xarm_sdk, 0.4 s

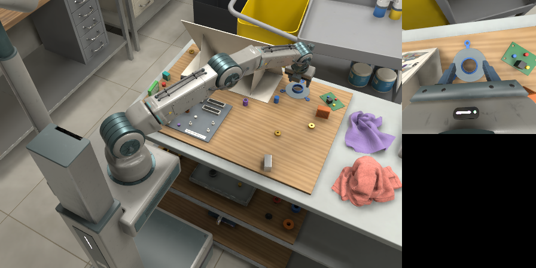R 768 -356 67, 39 0 -92, -2 -100 -1, 64. Base. Camera -474 -606 1180, 55 33 -77, 48 -88 -3
arm.set_servo_cartesian([768.4, -355.6, 66.8, -179.6, -22.8, -1.4])
arm.set_gripper_position(497)
base.move(0.0, 0.0, 0.0)

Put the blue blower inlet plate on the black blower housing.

arm.set_servo_cartesian([768.0, -354.8, 45.9, -179.6, -22.9, -1.4])
base.move(0.2, 0.0, 0.0)
